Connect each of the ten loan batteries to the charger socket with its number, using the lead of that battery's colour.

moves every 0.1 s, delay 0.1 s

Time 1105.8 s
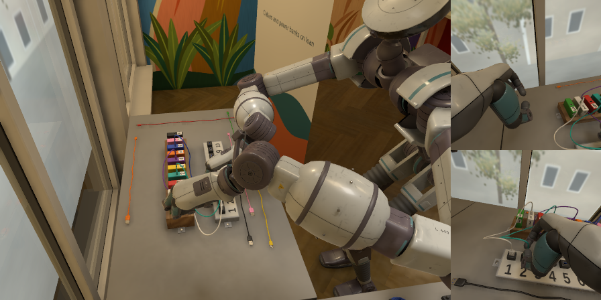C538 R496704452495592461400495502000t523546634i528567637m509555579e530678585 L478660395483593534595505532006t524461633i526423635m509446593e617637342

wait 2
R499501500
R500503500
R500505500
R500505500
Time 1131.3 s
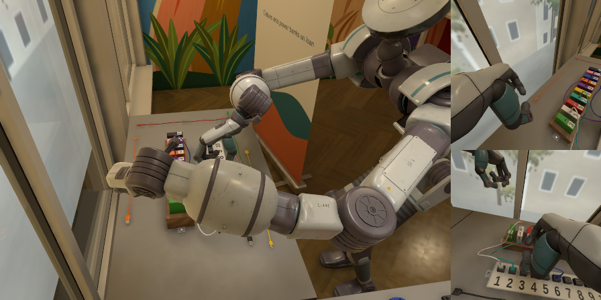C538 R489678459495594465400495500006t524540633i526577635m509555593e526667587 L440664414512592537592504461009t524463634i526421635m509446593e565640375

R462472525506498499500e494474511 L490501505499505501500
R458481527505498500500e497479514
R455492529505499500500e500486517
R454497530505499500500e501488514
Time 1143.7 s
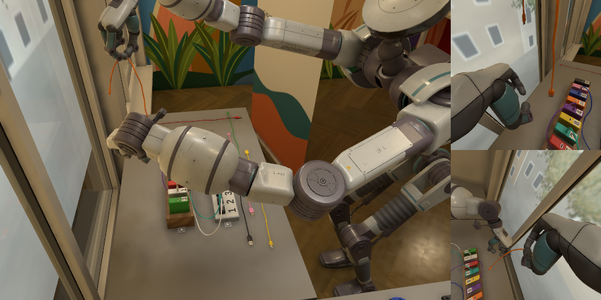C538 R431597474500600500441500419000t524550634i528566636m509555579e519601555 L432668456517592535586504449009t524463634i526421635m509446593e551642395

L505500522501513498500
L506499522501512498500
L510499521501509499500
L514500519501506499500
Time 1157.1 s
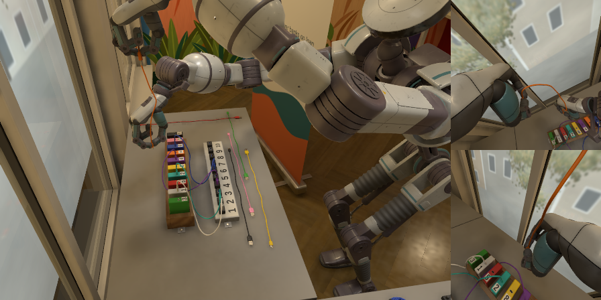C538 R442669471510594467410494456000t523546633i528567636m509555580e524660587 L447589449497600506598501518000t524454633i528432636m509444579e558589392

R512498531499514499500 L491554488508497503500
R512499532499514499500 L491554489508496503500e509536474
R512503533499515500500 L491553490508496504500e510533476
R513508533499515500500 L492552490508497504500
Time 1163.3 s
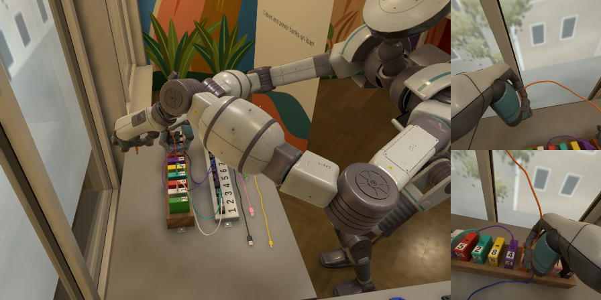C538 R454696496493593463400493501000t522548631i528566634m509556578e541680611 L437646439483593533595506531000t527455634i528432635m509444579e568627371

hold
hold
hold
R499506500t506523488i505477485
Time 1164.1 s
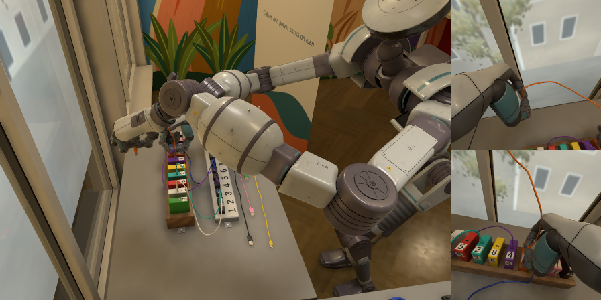C538 R454696496494593464400494501000t523547632i528567635m509555583e540680611 L437647439483593533595506531000t524454633i528432635m509444579e568627371

R499491501499500499500t502492502i498510501m499500510
R498488501498500498500t500496501i499504501m500500508
R498487502t500499500i500501500m500500506e497492502
Ri500499500
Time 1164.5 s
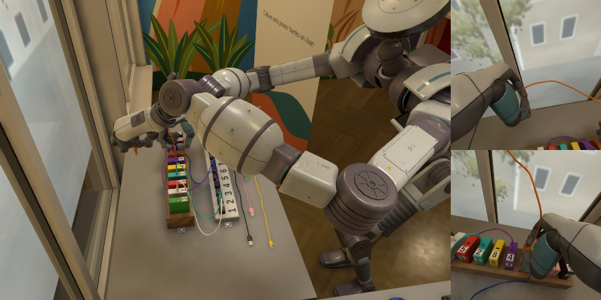C538 R454692496495593462400495502007t524539633i526578636m508554595e539678611 L437647439483593533595506531000t524454633i528432635m509444579e568627371

R500497501t500501500m500500499
Ri500499500m500499498
R500500499i500499500m500499497
Rm500500498
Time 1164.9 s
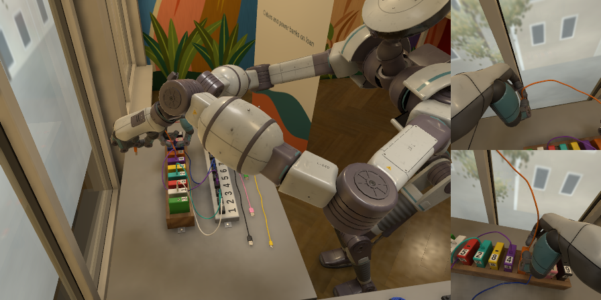C538 R454690496495592462400495502005t524540633i526577635m508554595e539677611 L437647439483593533595506531000t524454633i528432635m509444579e568627371

hold
hold
hold
R498500501t500502500i501497500
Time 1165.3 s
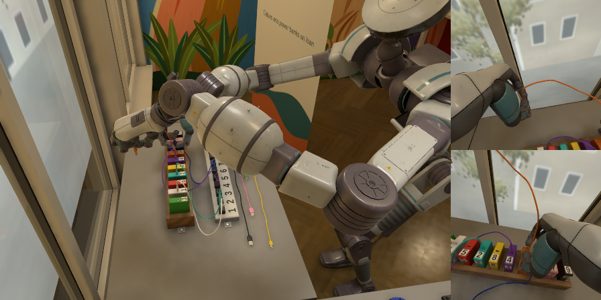C538 R454690496495592462400496501005t524540633i526576635m508554593e539677611 L437647439483593533595506531000t524454633i528432635m509444579e568627371

R496499501500500499500t500505500i501495500
R497499501i501495500
Rt500504500i500495500
Rt500503500i500495500
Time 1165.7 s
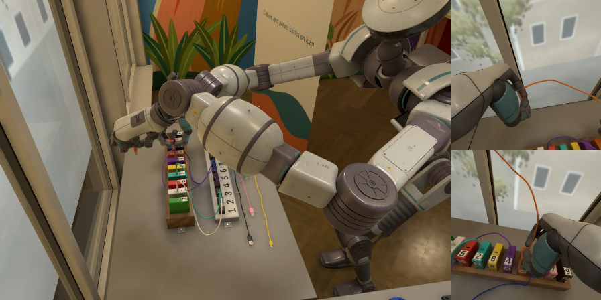C538 R453690496496592462400497501000t524544633i527572636m508554593e539677610 L437647439483593533595506532000t524454633i528432635m509444579e568627371

Rt499503500i500495500
Rt500504500i501495500
Rt500499499i501495499
Rt500499499i501494498
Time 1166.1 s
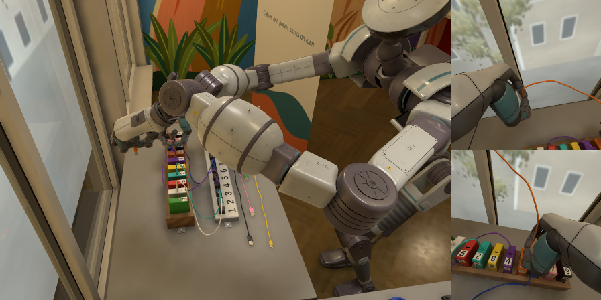C538 R453690496496592462400496501000t524546634i528567636m508554593e539677611 L437647439483593533595506531000t524454633i528432635m509444579e568627371

Rt501506497i501495497m500500499
Rt502517492i502488492m500500496
Rt504525486i505481485
Rt503523487i503481486m500500496
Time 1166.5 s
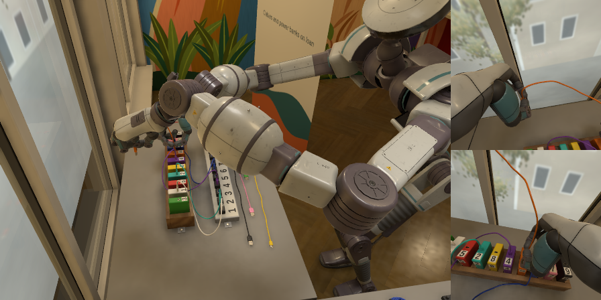C538 R453690496496592462400496501000t524546634i529565636m508554591e539677611 L437647439483593533595506531000t524454633i528432635m509444579e568627371

Rt503518490i502484489m500500496
Rt504521488i503482487m500500496
R500501500t504517491i503486491m500500496
R501501499t504519490i503484489m500500496
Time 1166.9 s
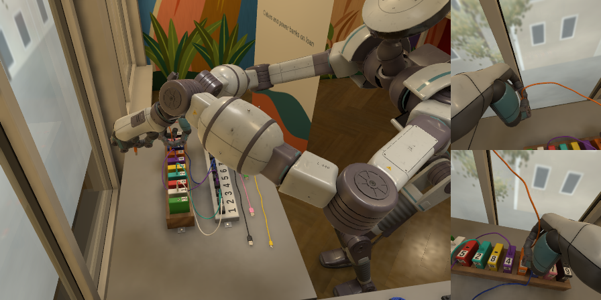C538 R453690496496592462400496502000t523549632i529562634m509554586e539677611 L437647439483593533595506531000t524454633i528432635m509444579e568627371

R502501499t505521488i504482487m500500496
R502502499t506524486i505480485m500500496
Rt506525484i505478483m500500496
R501502500m500501497
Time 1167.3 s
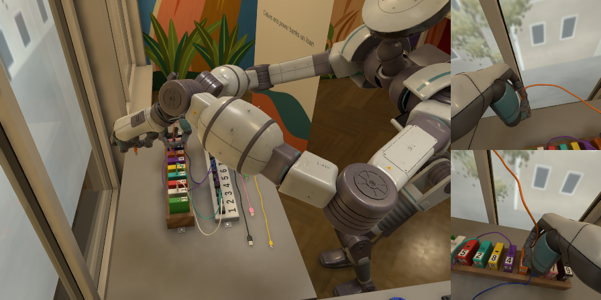C538 R454691496496592462400496501000t522550633i528562634m509555581e539678611 L437647439483593533595506531000t524454633i528432635m509444579e568627371

R502502499
R502503499
hold
hold
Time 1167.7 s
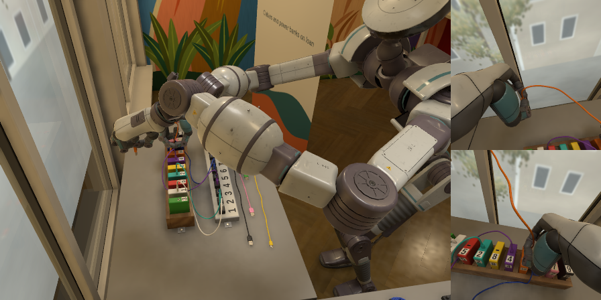C538 R454692496496592462400496501000t522550633i528562635m509556579e539678611 L437647439483593533595506531000t524454633i528432635m509444579e568627371

hold
hold
R500502500
R500505500
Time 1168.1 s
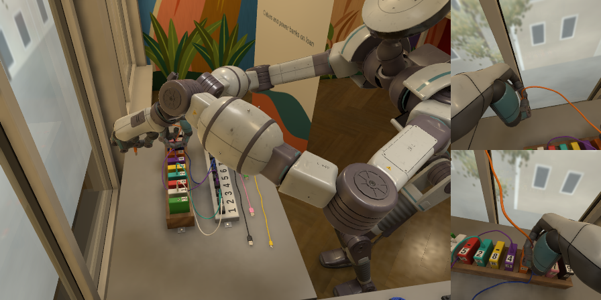C538 R454692496496592462400496501000t522550633i528562635m509556579e539678611 L437647439483593533595506531000t524454633i528432635m509444579e568627371

R500508500
R500508500
R500508500
R500508500
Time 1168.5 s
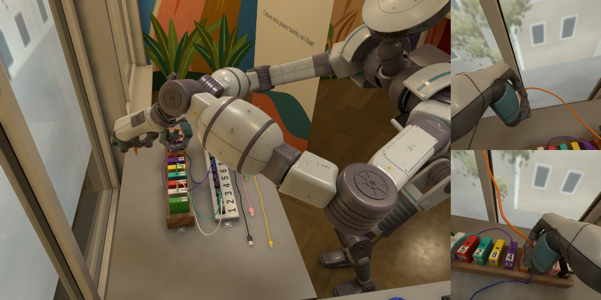C538 R454694496496593462400496501000t522550633i528562635m509556578e540679611 L437647439483593533595506531000t524454633i528432635m509444579e568627371

R499509500
R499510500
R500510500
R500510501
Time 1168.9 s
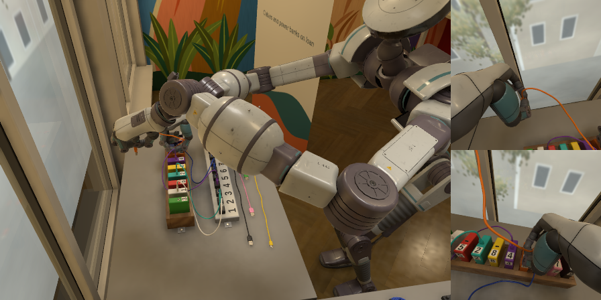C538 R454696496496593463400496501000t522550633i528562634m509556578e540680610 L437647439483593533595506531000t524454633i528432635m509444579e568627371

R500511501 Lt504477487
hold
hold
hold
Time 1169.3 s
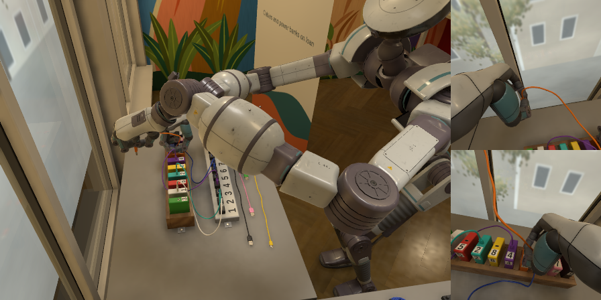C538 R454696496496593463400496501000t522550633i528563634m509556578e540680610 L437646439483593533595506532000t524454633i528432635m509444579e568627371

R500511500
hold
hold
hold
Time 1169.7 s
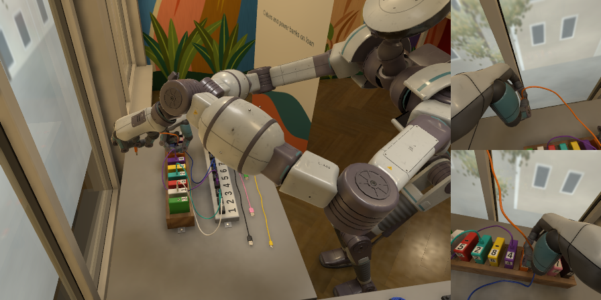C538 R454696496496593463400496501000t522550632i528563634m509556578e540680610 L437646439483593533595506531000t524454633i528432635m509444579e568627371

hold
hold
hold
hold
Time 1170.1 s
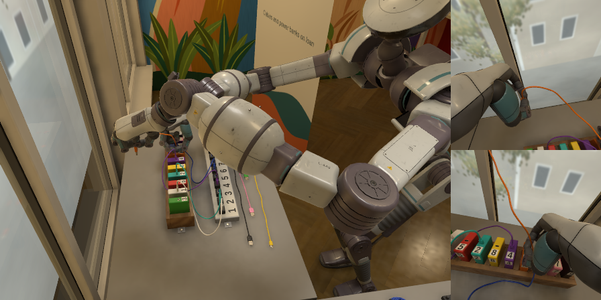C538 R454696496496593463400496501000t522550632i528563634m509556578e540680610 L437646439483593533595506531000t524454633i528432635m509444579e568627371

hold
hold
hold
hold
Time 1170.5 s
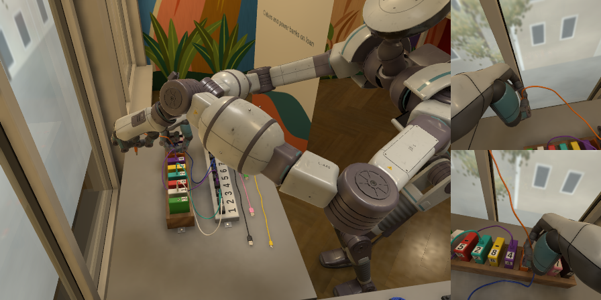C538 R454696496496593463400496501000t522550632i528563634m509556578e540680610 L437646439483593533595506531000t524454633i528432635m509444579e568627371

hold
hold
hold
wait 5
R499504500
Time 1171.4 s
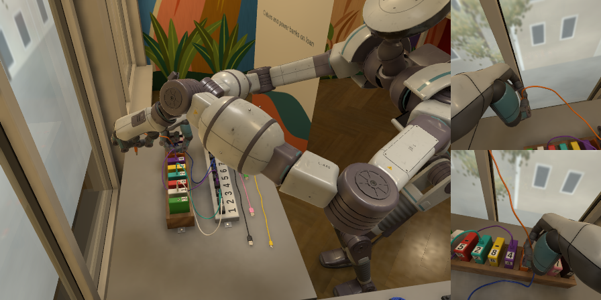C538 R454696496496593462400496501000t522550632i528563634m509556578e540680610 L437646439483593533595506531000t524454633i528432635m509444579e568627371

R500506500t505516490i503487489m500500503
R500505500t502497498i499506498m500499507
R500503501t502482501i497522501m500499513
R500501500t502479503i497523502m500499512
